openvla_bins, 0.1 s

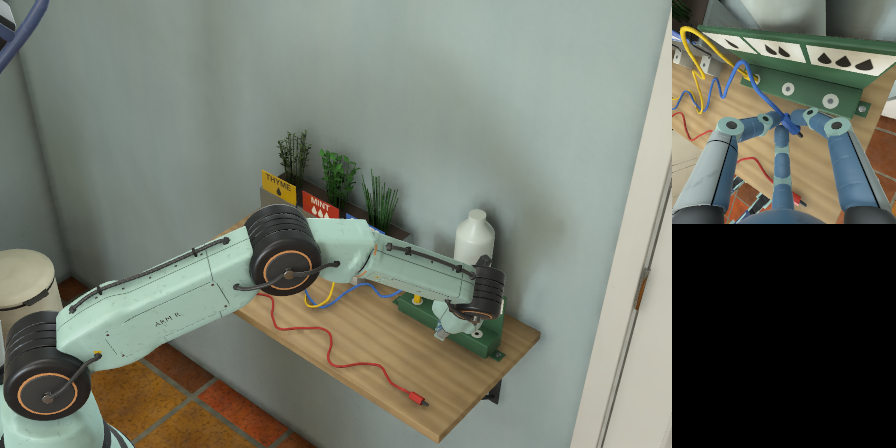R 206 171 1729, -9 25 96, 52 84 -17, 11, tips 0 -13 145, 14 9 147, -10 2 144. Base. Camera 1290, 0 -79 -62

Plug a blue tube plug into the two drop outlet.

127 125 131 145 137 138 0 128 128 128 128 128 128 128 128 128 128 128 128
